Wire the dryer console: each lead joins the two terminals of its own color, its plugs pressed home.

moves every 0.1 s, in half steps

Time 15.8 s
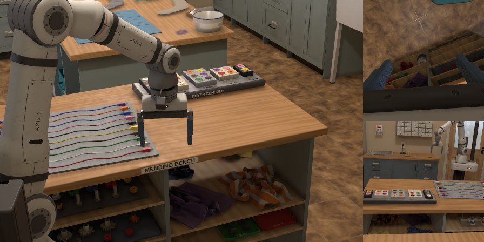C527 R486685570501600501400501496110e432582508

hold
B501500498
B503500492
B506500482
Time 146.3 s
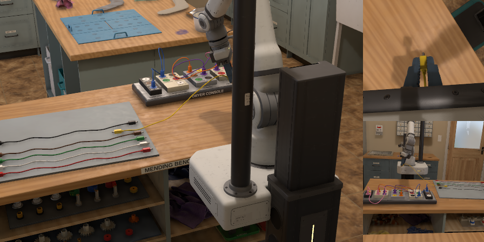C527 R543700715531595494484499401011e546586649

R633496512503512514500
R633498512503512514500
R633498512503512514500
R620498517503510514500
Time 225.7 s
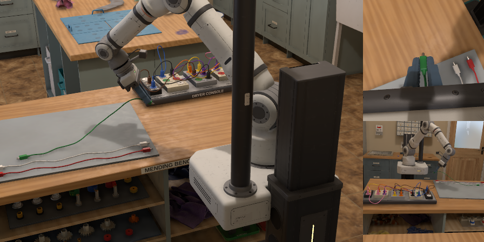C527 R467709700548588499497501400011e498608654

R553430569503532542500
R560454581505528536500
R569474592504524532500
R575488600507520528500
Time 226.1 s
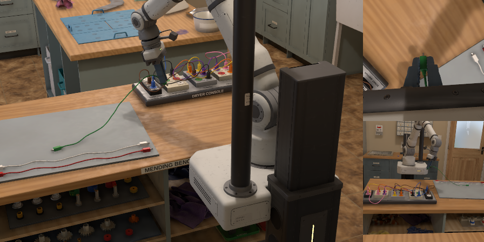C527 R481700718522597495477500403011e517598658

R577494603509520527500
R576496602510520526500
R577498603509520525500
R576498602509520525500
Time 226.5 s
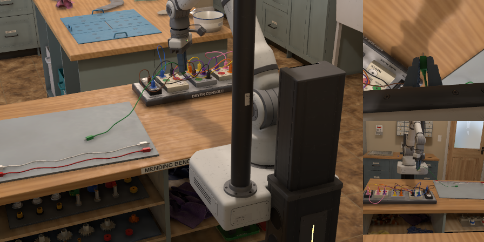C527 R498699741502600499462500407011e530597666

R569498601512520525500
R546500593515520526500
R514506586515522526500
R475510577518524527500
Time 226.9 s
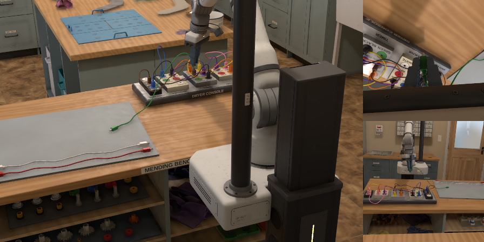C527 R505700761483598511448500415011e538601674

R443514569521524529500
R419514564524526530500
R410516560523526528500
R415516553521524525500
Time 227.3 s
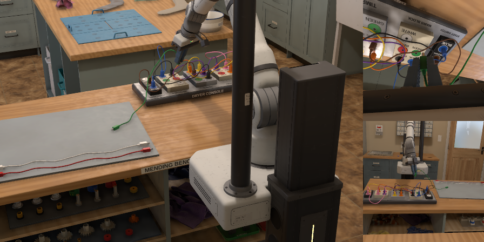C527 R489703775467589531432501426011e535606679

R426514544519520521500
R446510531516514516500
R466506517510508510500
R482502505505504504500
